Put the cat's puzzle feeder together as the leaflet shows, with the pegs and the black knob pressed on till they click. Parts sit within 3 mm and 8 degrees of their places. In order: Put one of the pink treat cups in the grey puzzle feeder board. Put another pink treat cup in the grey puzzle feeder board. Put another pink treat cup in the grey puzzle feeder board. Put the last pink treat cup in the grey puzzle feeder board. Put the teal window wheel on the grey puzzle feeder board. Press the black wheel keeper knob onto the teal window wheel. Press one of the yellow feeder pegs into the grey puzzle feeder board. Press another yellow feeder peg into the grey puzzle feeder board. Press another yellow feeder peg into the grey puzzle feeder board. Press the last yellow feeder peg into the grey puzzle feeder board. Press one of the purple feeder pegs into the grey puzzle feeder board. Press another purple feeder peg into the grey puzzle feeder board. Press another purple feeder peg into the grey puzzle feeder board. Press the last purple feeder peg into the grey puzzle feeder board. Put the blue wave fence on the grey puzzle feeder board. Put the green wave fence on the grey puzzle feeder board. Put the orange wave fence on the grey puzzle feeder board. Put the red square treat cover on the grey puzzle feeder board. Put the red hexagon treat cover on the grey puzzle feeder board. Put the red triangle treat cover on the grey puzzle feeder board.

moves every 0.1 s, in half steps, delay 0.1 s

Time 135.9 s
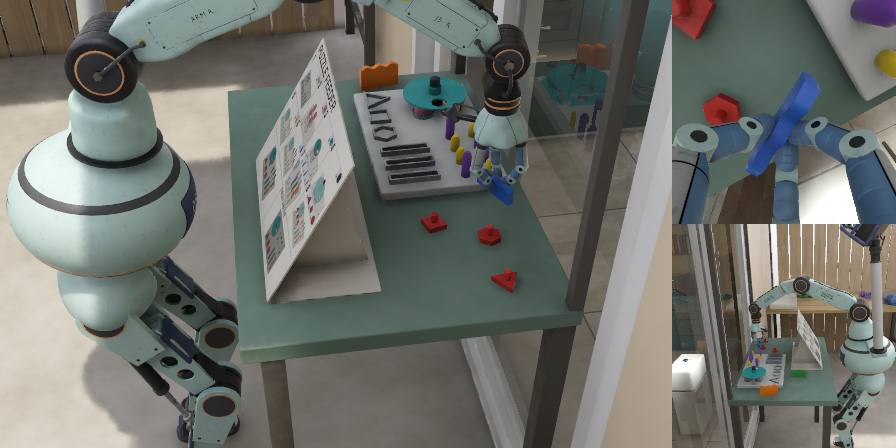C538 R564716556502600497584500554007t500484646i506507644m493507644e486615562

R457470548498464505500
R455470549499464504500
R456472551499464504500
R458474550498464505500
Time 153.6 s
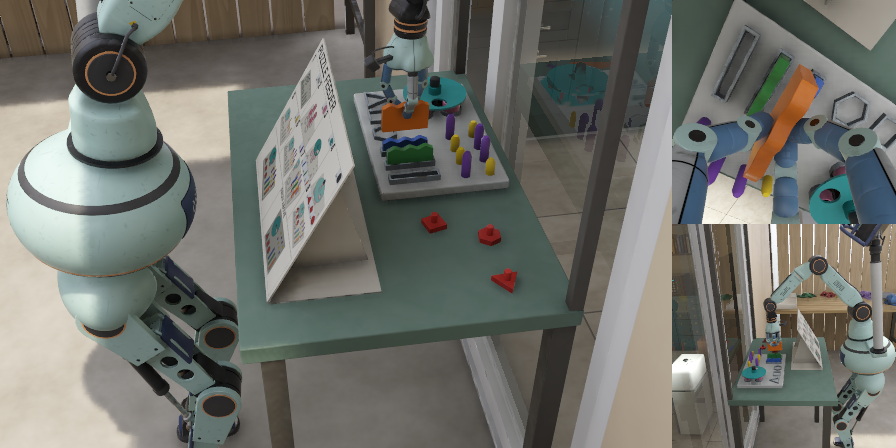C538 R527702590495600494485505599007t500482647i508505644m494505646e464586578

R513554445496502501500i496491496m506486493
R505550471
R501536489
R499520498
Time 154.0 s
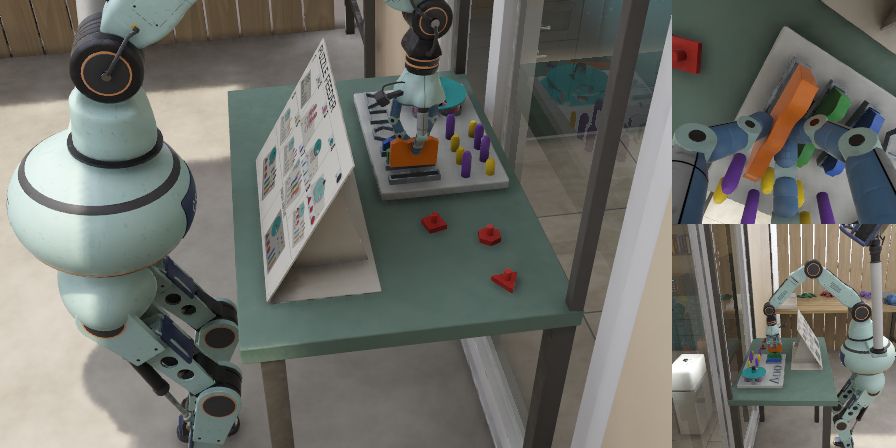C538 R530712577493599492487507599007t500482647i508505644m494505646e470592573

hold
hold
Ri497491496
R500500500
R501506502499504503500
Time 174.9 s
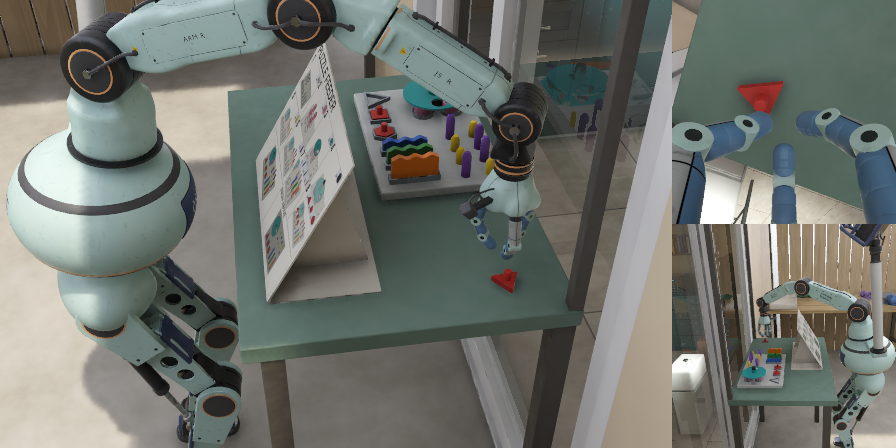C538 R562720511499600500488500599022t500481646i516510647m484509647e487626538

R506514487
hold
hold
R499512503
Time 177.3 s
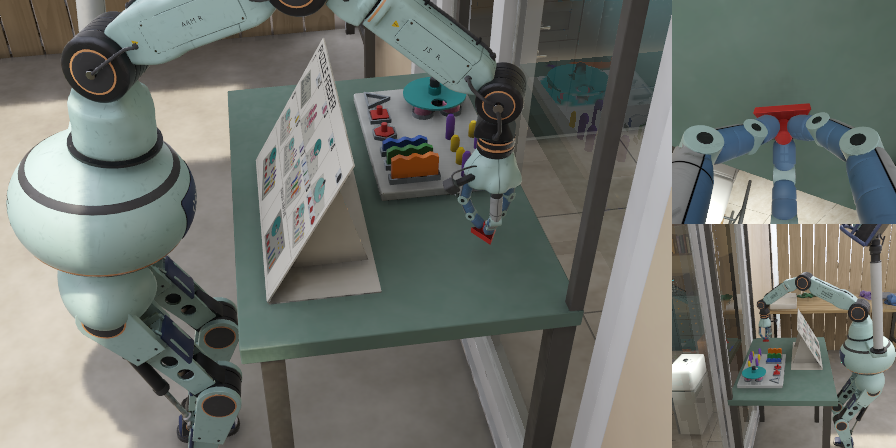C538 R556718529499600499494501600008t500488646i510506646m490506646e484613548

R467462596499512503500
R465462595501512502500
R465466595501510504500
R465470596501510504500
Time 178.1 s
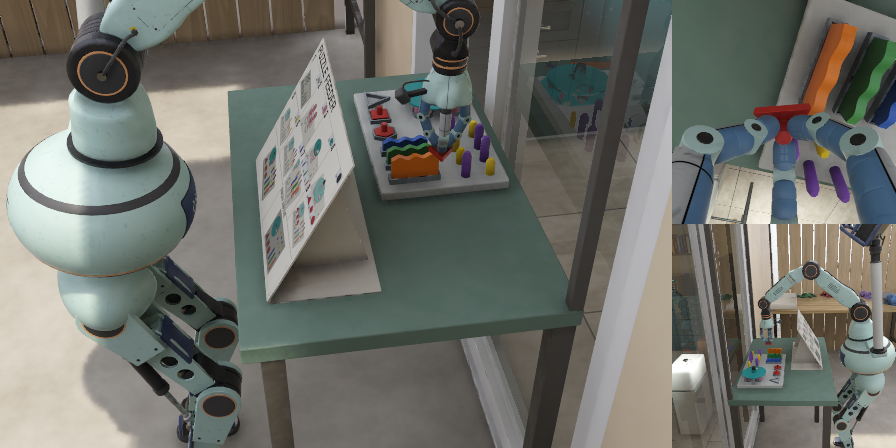C538 R541705572496600499513502599008t500488646i510506646m490506646e472594569

R462502600501512502500
R462506600501512502500
R463510601501512504500
R464510599501512504500
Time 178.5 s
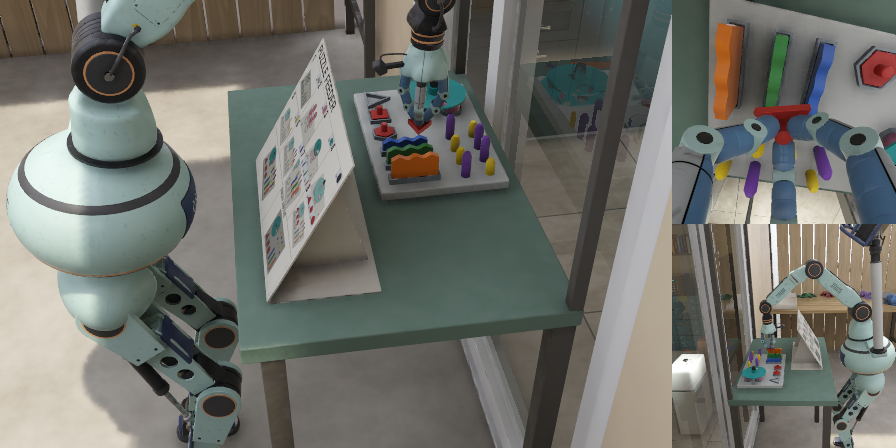C538 R533705594494600498522503598008t500487646i510506646m490506646e469591579

R464512599501512502500
R462512600499512503500
R464514599499512503500
R465518601501512502500
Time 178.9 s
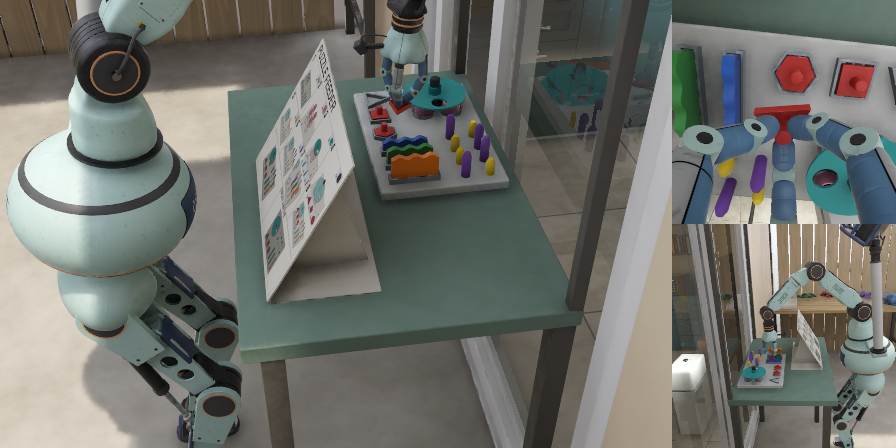C538 R525708616492600498531504595008t500487646i510506646m490506646e467593590

R467522600501512502500
R469524595501510502500
R472528584501510502500
R476530565501508502500
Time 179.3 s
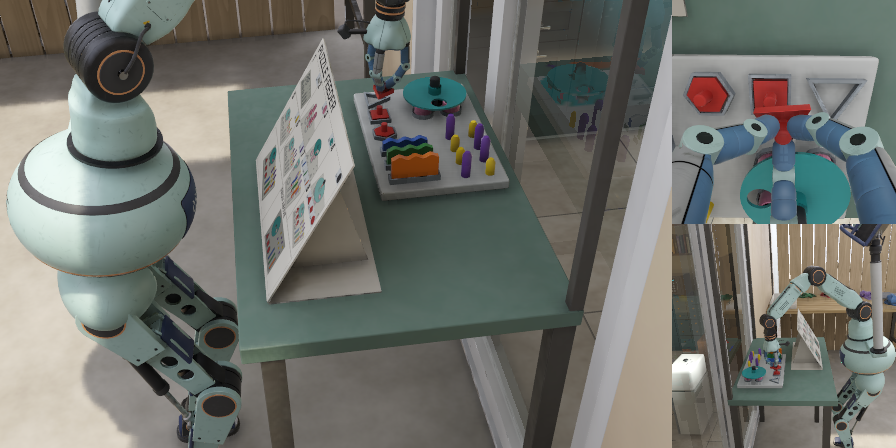C538 R518712639491600498539506592008t500487646i510506646m490506646e466598601

R485532541
R491528524502502499500
R497516510
hold
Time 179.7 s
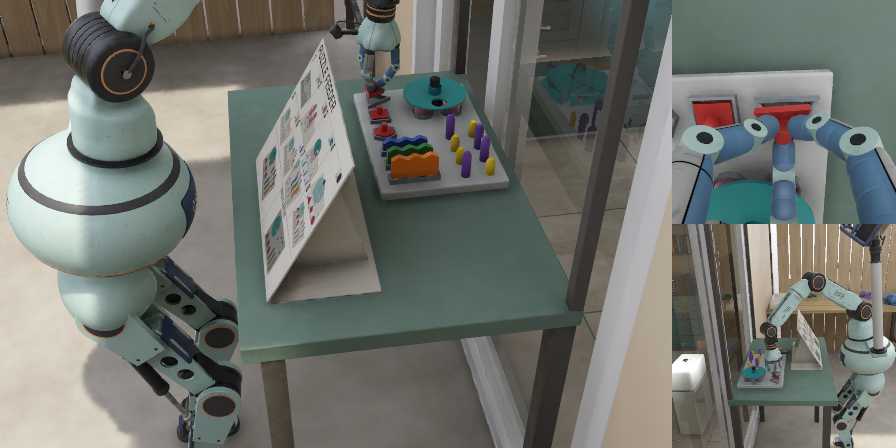C538 R514719649490599498543506590008t500487646i510506646m490506646e467604608

Ri489495494m510493494
hold
R499502498
R502506499499502503500
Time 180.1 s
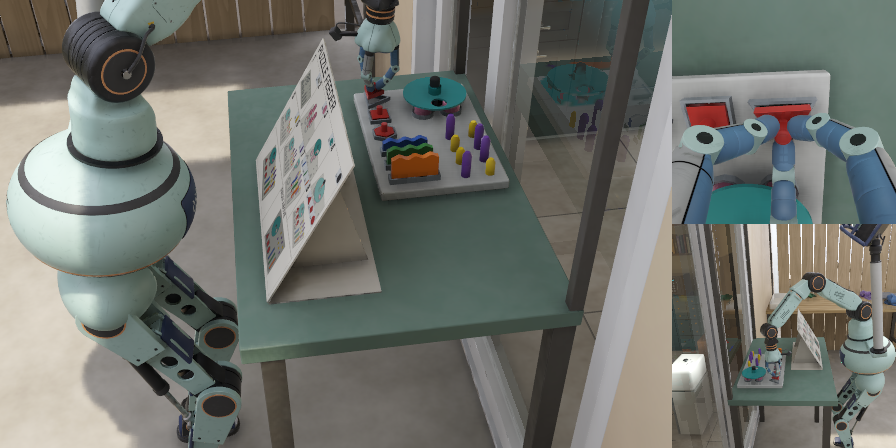C538 R514719650490600498543506590008t500487646i510506646m490505646e467604608

R502512499499504503500
R506512500
R509510501
R504508501501502496500
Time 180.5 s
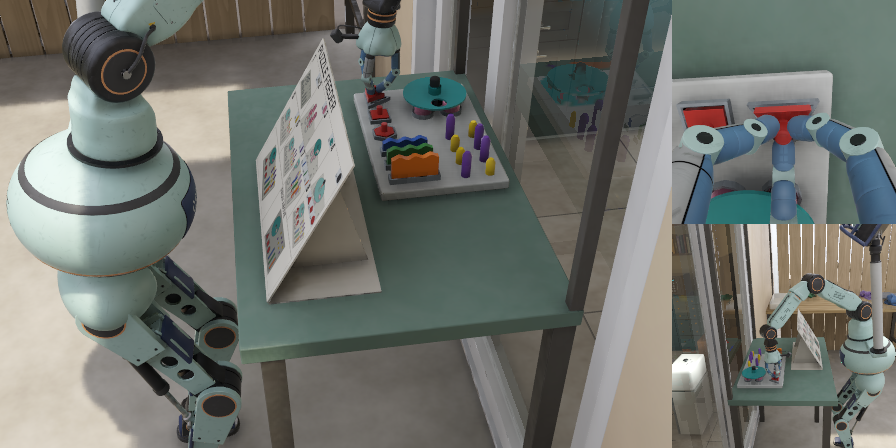C538 R515721649489599498544507589008t500487646i510506646m490505646e468606609

R498508501502502489500
R494510500501500485500
R493510498502500487500
R496506499501500491500
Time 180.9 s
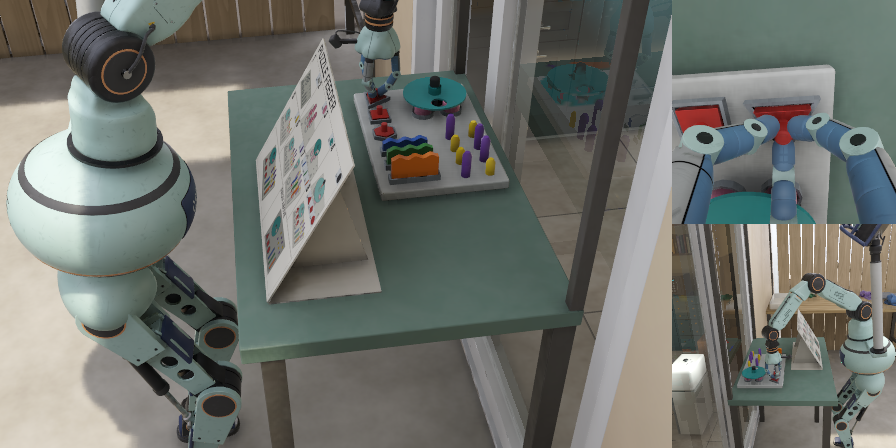C538 R515724649496600499545503589008t500487646i510506646m490505646e467605609

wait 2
Rt500506497i492495495m508495496
Rt500502499i497498499m503498499
Rt500499500i501501500m499500500
Rt500497500i503502500m497502500
Rt500496500i504502500m496502500
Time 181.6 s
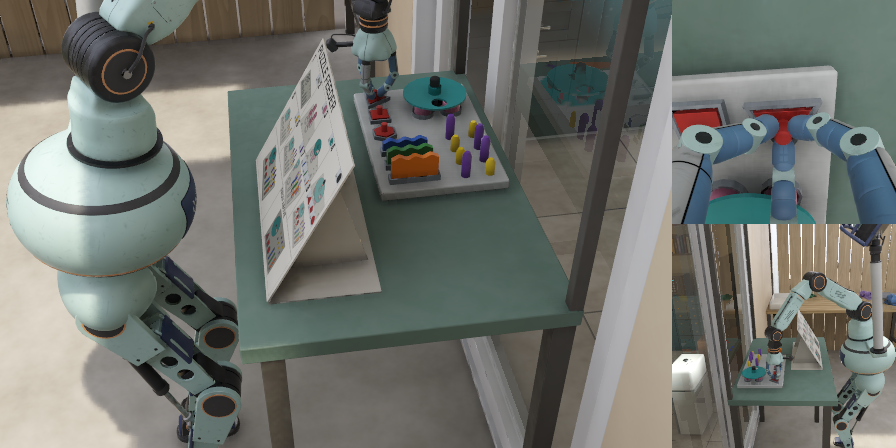C538 R515724649500600499545500589010t500486646i511506646m489506646e466603609

Ri503502500
Rt500498500i503502500m497502500
Rt500499500
Rt500499500i502501500
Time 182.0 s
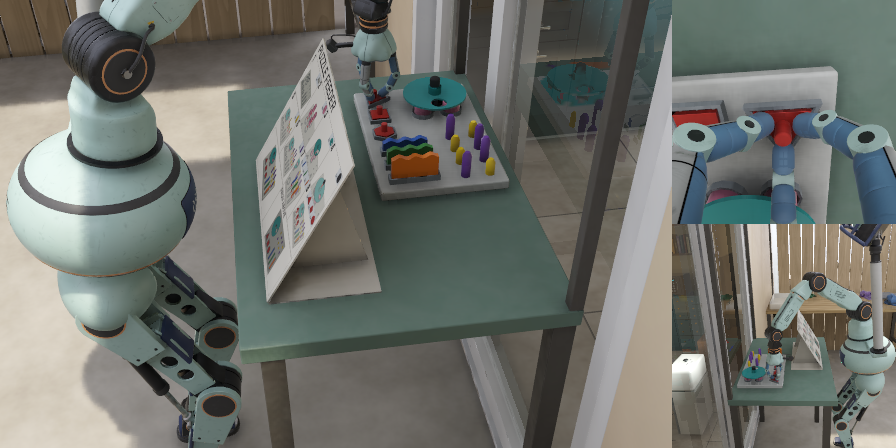C538 R514724649500600499545501589019t500482646i515509646m485508646e466604609

hold
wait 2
R500482500
R501460497
R508440487
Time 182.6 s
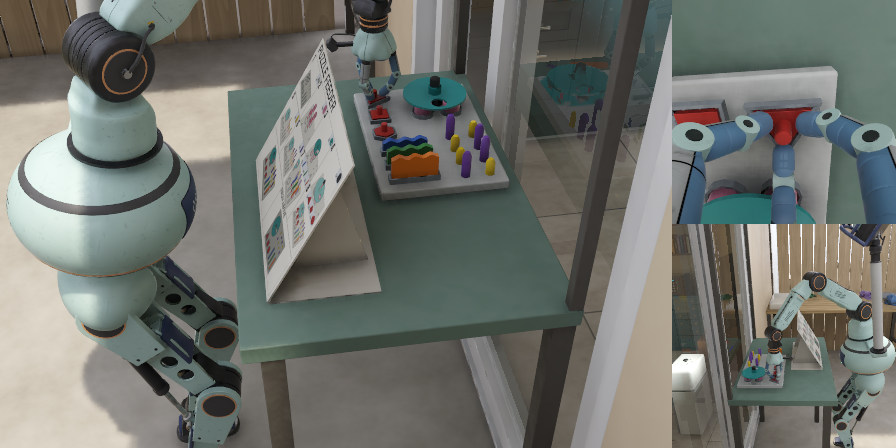C538 R515723649500600499545501589021t500482646i516510646m484509646e465603608

R518426477
R522418471
R523418469
R521428474
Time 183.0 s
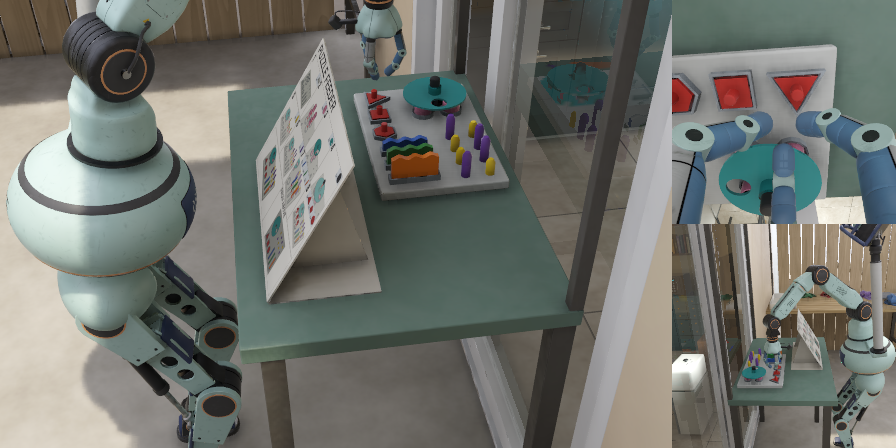C538 R518707645500600500545500589021t500482646i516510646m484509646e462594602

R518440479
R513458483
R509470489
R504484494
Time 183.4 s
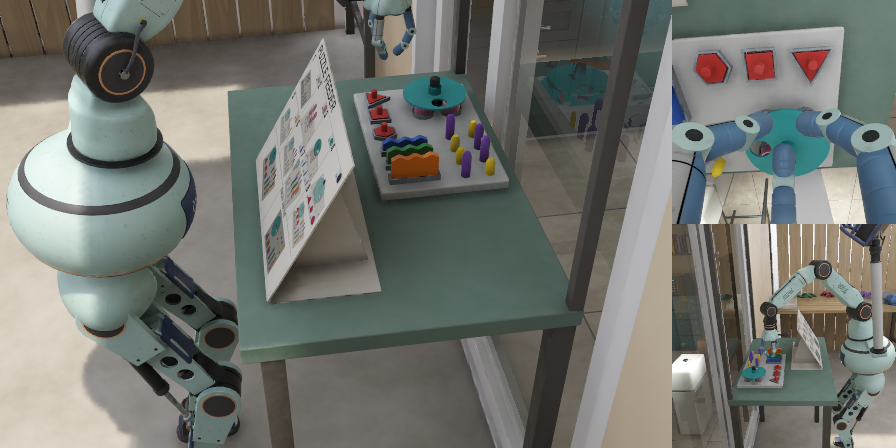C538 R521694640500600500545500589021t500482646i516510646m484509646e459589597

R502496499
hold
hold
hold
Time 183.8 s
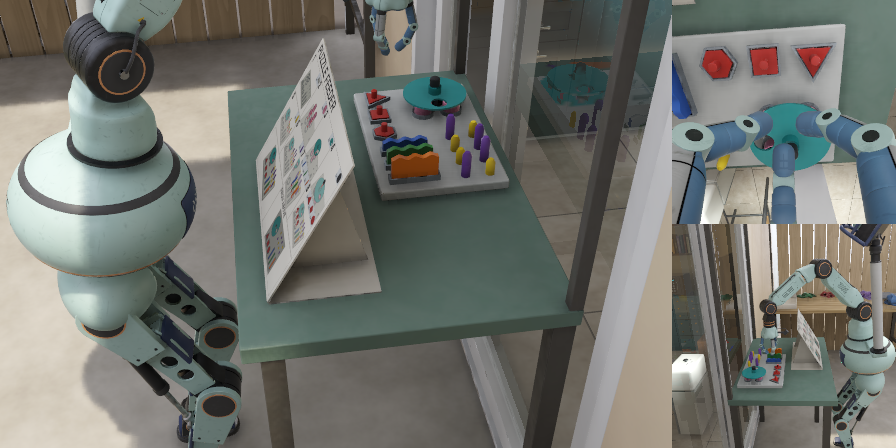C538 R522692639500600499545501589021t500482646i516510646m484509646e459588597

hold
hold
hold
hold
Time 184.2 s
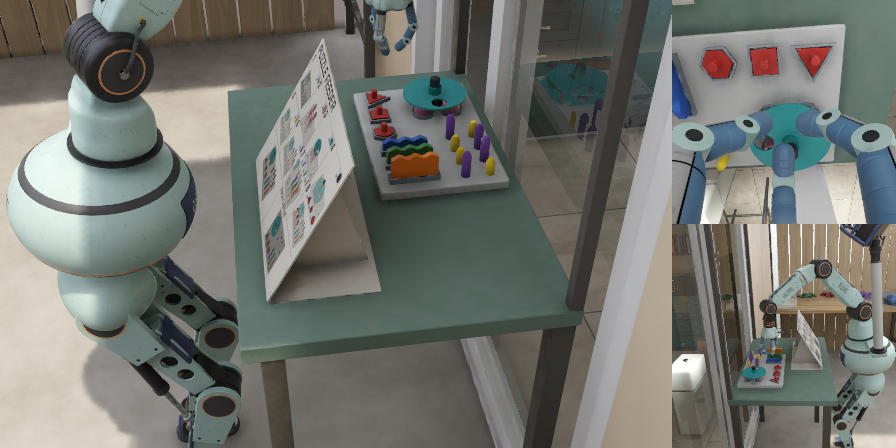C538 R522692639500600499545501589021t500482646i516510646m484509646e459589597

hold
hold
hold
hold
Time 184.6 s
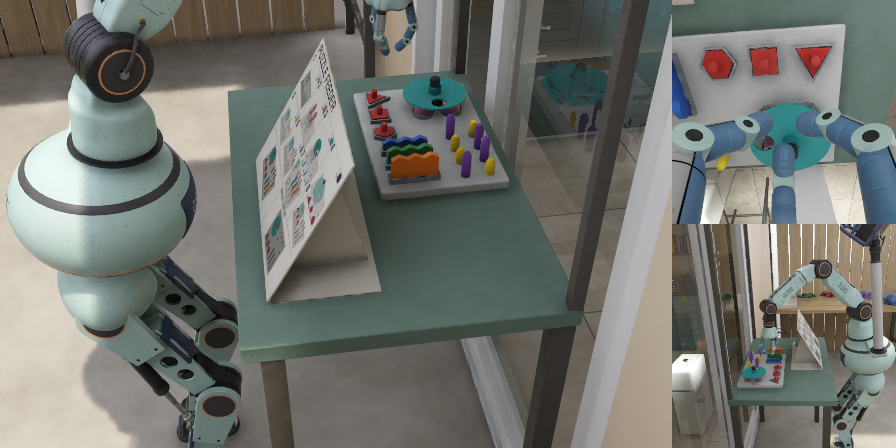C538 R522692639500600499545501589021t500482646i516510646m484509646e459589597

done
